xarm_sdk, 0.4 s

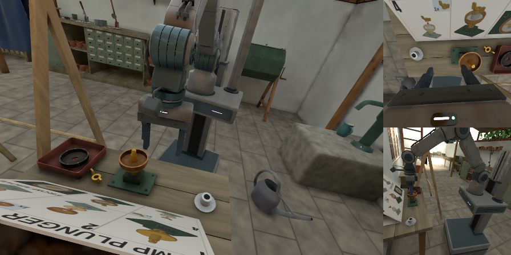R 622 76 156, 1 1 -100, 25 -97 0, 69. Base. Camera 929 217 424, -83 -21 -51, -34 93 17
arm.set_servo_cartesian([622.2, 76.3, 155.7, -179.8, -0.7, 14.4])
arm.set_gripper_position(537)
base.move(0.0, 0.0, 0.0)

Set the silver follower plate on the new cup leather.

arm.set_servo_cartesian([609.6, 179.4, 142.9, -179.8, -0.4, 14.4])
arm.set_gripper_position(382)
base.move(-0.1, 0.0, 0.0)
